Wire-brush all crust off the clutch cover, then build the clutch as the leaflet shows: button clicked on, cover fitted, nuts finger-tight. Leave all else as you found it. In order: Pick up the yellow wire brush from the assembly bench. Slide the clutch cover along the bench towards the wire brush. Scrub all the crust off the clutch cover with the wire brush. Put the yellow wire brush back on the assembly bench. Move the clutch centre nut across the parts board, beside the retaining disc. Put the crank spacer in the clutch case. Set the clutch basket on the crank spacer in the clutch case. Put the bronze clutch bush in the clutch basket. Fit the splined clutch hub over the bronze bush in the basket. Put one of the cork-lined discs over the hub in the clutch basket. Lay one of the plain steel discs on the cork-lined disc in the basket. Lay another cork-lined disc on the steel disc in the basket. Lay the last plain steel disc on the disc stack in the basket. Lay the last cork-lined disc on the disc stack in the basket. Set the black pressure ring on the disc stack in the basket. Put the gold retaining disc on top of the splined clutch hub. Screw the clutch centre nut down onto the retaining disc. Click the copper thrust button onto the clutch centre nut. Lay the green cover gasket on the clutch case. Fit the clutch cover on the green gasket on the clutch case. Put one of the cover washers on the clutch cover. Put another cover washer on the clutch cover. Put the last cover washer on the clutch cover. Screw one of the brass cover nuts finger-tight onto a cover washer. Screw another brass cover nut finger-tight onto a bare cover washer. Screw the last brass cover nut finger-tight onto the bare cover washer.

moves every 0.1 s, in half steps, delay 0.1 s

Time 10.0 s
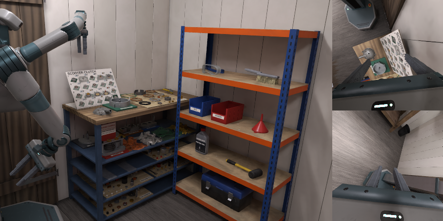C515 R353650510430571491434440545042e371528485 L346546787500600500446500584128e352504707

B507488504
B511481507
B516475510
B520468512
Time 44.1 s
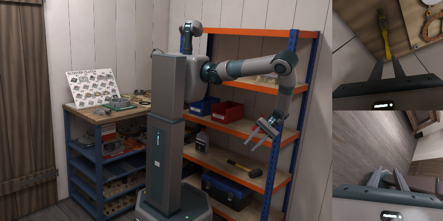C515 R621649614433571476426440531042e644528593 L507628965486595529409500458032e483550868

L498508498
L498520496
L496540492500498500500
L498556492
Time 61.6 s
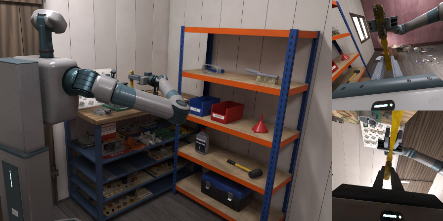C515 R448569698425499566434500425021e518589573 L453598694574521436434500425022e319585725

R498498500 Le513556480
Le515556478
hold
hold
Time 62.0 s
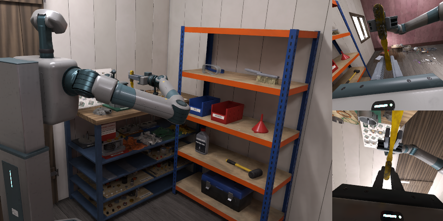C515 R448569698425500566434500425021e518589573 L453598694574521436434500425022e320595721

hold
L498496498500500498518
hold
hold
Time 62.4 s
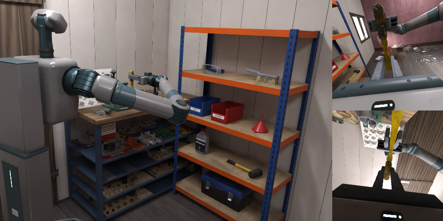C515 R448569698425500566434500425021e518589573 L453598694574521436434500425034e321597721

hold
L496498500
L490496506
L479494515
L459488533
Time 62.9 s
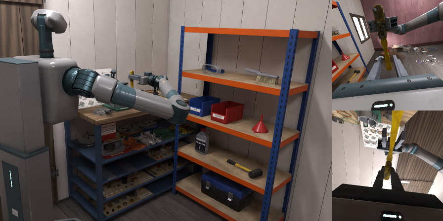C515 R448569698425499566434500425021e518589573 L453598694574520436434500425040e320597721

L440482550
R490508500498500496500 L428480560498498504500
R484520501494498492500 L426482562494498512512
R470546505489496484500 L434488554487492528500
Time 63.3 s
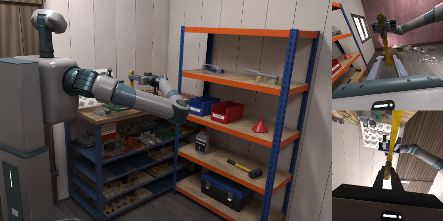C515 R448570698425500566434500425021e518589573 L444596702574521436435500424040e313595721

R460570509481494475500 L446498546481488545500
R450592510477492467500 L457508537474480561500
R446600510473492463500 L461512533470474571500
R446604510471490461500 L461514531470468575500
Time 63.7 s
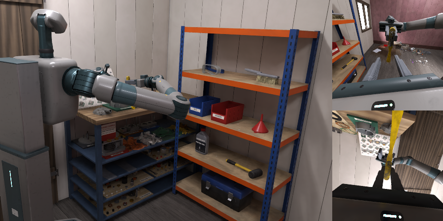C515 R441581700424516562437501422021e519583578 L434595711572531438443475421052e305586724

R446604510471490461500 L461514531470464575500
R448604510471490461500e489448582 L461516531472460573500
R448604508473490461500e481450591 L461516531474458571500
R450600506473490463500 L461514531476454569500
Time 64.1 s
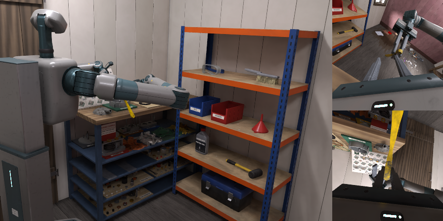C515 R431601702427544552443502418021e518574590 L427598717565552445481441422052e302570727

R452596504475492465500 L461512531478450569500
R462574505479494471500 L461512531480444565500e510420502
R474552503485496479500 L461512531482442563500e510418498
R486526500492496488500 L459512531486438562500e512422496
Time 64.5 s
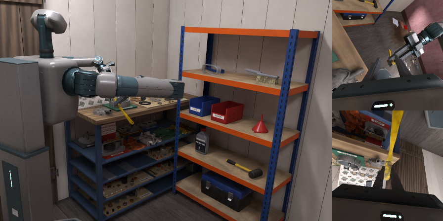C515 R423619704436566540448501415021e513568606 L420601723555570454532432434052e302556728

L461510531488436560500
R498500498500500498500 L461510533490434558500
L461512533492432556500
L461514531496430552500
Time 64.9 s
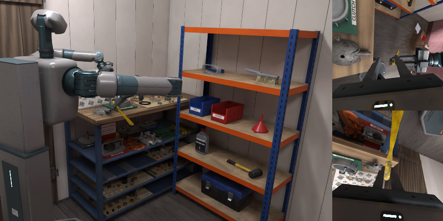C515 R421622704439571536449500414021e511566610 L413604729541584466577447463052e303542727

L465516527500426550500
L471524519503424546500
L477532515507422544500
L482538509509422540500
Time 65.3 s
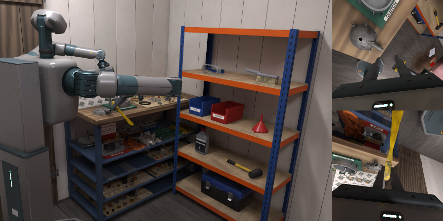C515 R421622704440571536449500414021e511566610 L406607734525595479597475505052e308532725

L482542507513422536500e564454486
L482546505515426533500
L484550505515434527500
L486548504511452518500
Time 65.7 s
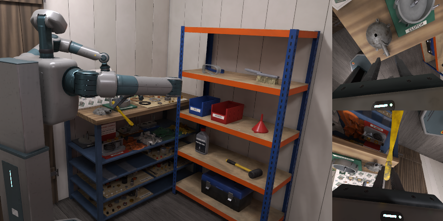C515 R421622704439571536449500414021e511566610 L403615736508599494586496550052e317523723

L488540502508472512500
L492526502
hold
hold
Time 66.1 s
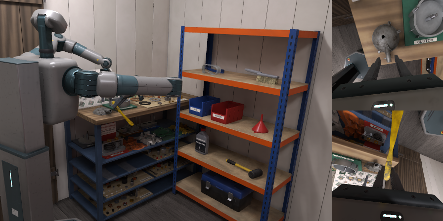C515 R421622704439571536449500414021e511566610 L401623737499600500573500568052e324522722

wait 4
R500498498
hold
hold
hold
L498506498
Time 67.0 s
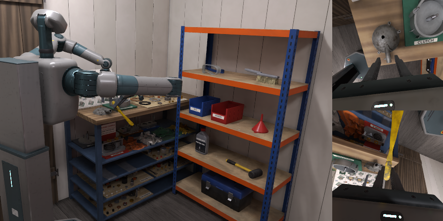C515 R421622704439571536449500414021e511566610 L401623737499600500573500568052e324523722

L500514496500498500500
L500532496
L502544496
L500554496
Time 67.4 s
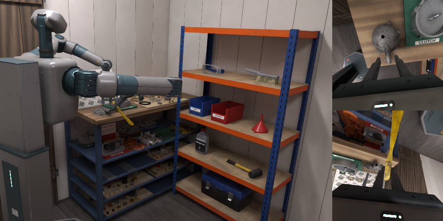C515 R421622704440571536449500414021e511566610 L401627737499600500573500569052e325524723

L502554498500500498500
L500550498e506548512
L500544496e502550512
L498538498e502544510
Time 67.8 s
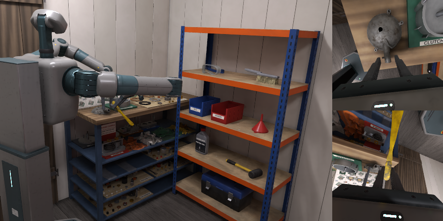C515 R421622704439571537449500414021e511566610 L402637737500600500573500569052e326530724

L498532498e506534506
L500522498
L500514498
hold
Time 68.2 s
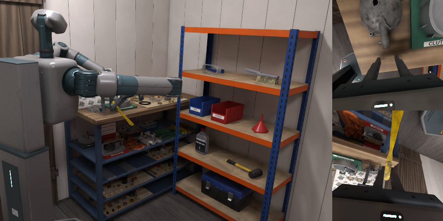C515 R421622704439571536449500414021e511566610 L402643737500600500573500569052e326536726

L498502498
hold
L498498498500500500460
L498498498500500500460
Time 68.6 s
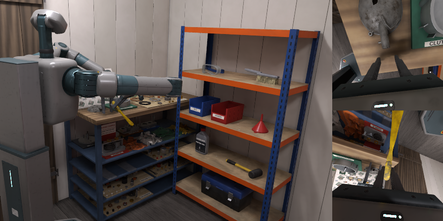C515 R421622704439571536449500414021e511566610 L402644737500600500573500569047e327537726

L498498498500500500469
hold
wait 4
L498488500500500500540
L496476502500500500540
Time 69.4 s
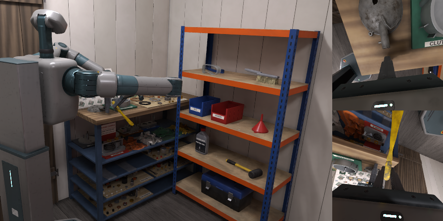C515 R421622704439571536449500414021e511566610 L402644737500600500573500569000e326537726

L494458506500500500540
L488446512500500500518
L473444525
L459452541500498500500
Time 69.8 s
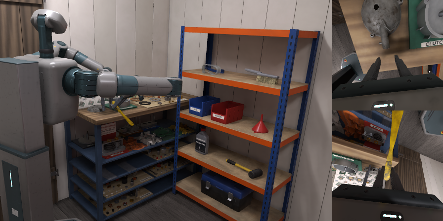C515 R421622704439571536449500414021e511566610 L401638738500600500573500569052e324534725

L446466556
L442478564
L450486554
L463492537
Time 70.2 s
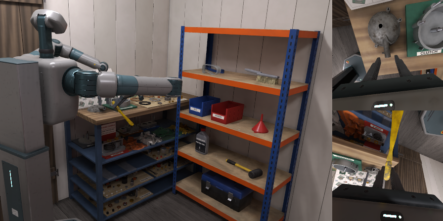C515 R421622704439571537449500414021e511566610 L392631747500600500572500569052e316532726

L481494517
hold
hold
hold
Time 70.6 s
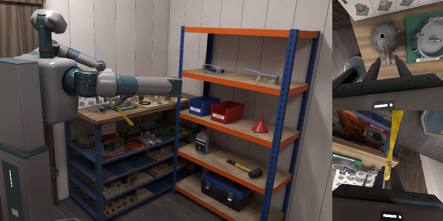C515 R421622704440571536449500414021e511566610 L388630752500600500572500569052e312532726

L498498498
L498500498
L498504498
L498512498500498500500
L500526498
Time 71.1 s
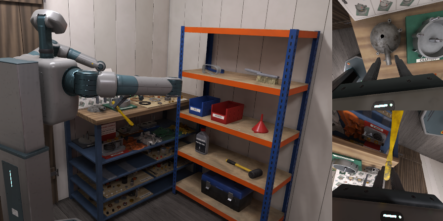C515 R421622704440571536449500414021e511566610 L388631752500600500572500569052e312533726

L500538498
L500542498
L498540498
L500534498
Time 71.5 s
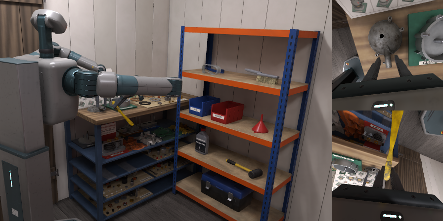C515 R421622704440571536449500414021e511566610 L388637752500600500572500570052e313536727

L500530498e514516502
L500524496
L498514498
L500506498
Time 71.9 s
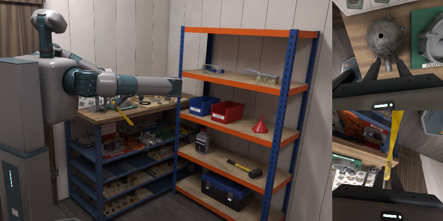C515 R421622704440571536449500414021e511566610 L388643752500600500572500570052e315539727

hold
hold
L498498498500500500460
L498498498500500500460
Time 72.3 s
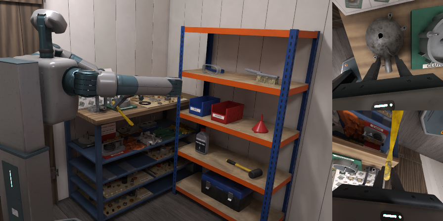C515 R421622704439571536449500414021e511566610 L388644752500600500572500570052e315539727

L498498498500500500460
L498498498502500500490
L500498498502500500490
L500498498500500500490
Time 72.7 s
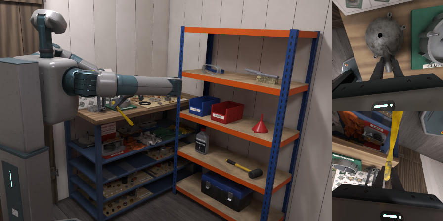C515 R421622704439571536449500414021e511566610 L388644752500600500572500570026e315539727

hold
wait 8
L498498488500508500500
L497498478500518498500
L491498460500534498500
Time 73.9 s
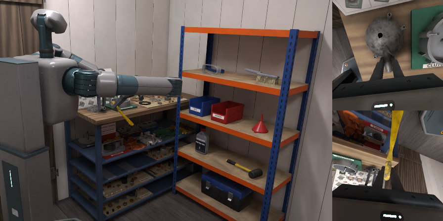C515 R421622704439571536449500414021e511566610 L388644752500600500572500569026e315539727

L486498446502548500500
L482498435502558500500
L480498433500562500500
L478498435498564500500
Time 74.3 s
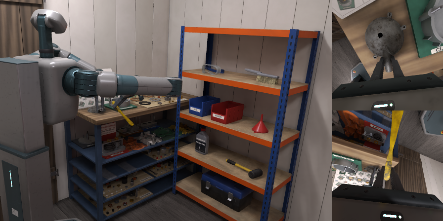C515 R421622704439571536449500414021e511566610 L386644744500600501588500547026e311538727

L478498439498566500500e482498499
L478498443500566500500e484492497
L476498447500564500500
L478498451500564500500
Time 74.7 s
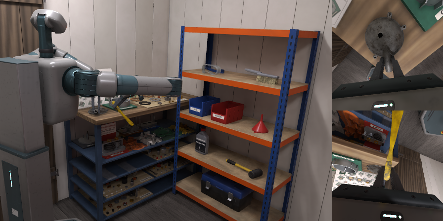C515 R421622704439571536449500414021e511566610 L382644733500600500600500507026e307537727

L477498457500564500500
L477498461500564500500
L479498465500564500500
L481498467500564500500e490500500
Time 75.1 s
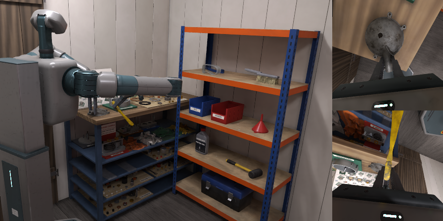C515 R421622704439571536449500414021e511566610 L378644725500600500594500466026e303537726

L485498471500564500500e492498500
L487498474500564500500e494498500
L489498478500564500500e496502500
L493498482500564500500e498500500
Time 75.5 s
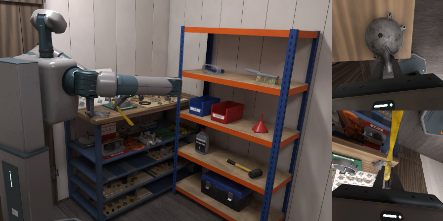C515 R421622704439571536449500414021e511566610 L375644720500600500572500431026e300536726

L494498488500564500500
L496498496500564500500
L496498504500566500500
L497498516500566500500
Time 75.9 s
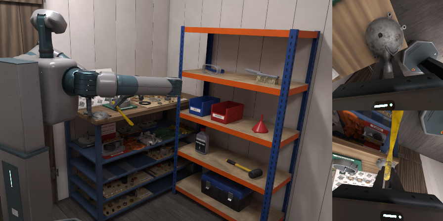C515 R421622704439571536449500414021e511566610 L374644717500600500539500408026e300536726

L497498526500566498500
L499498534500564498500e498504500
L503498538500564498500
L507498538500564500500
